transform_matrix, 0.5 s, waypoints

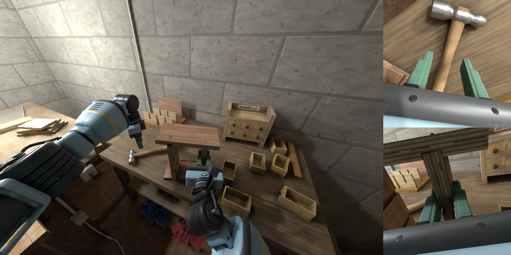R 538 -78 974, 99 -15 1, -15 -99 -1, 18. L 691 209 915, -1 -3 -100, 96 29 -2, 44. Base. Head -4 35. Camera 201 -7 1331, 82 -6 -57, -7 -100 0
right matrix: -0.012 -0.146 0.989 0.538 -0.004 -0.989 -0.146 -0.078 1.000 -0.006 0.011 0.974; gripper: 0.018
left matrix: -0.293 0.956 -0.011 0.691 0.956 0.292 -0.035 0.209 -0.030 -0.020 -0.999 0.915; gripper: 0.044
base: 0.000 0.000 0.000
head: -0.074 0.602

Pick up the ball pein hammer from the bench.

right matrix: -0.016 -0.148 0.989 0.539 -0.011 -0.989 -0.149 -0.078 1.000 -0.013 0.015 0.974; gripper: 0.000
left matrix: -0.289 0.957 -0.004 0.695 0.957 0.289 -0.028 0.211 -0.025 -0.012 -1.000 0.889
head: -0.071 0.602
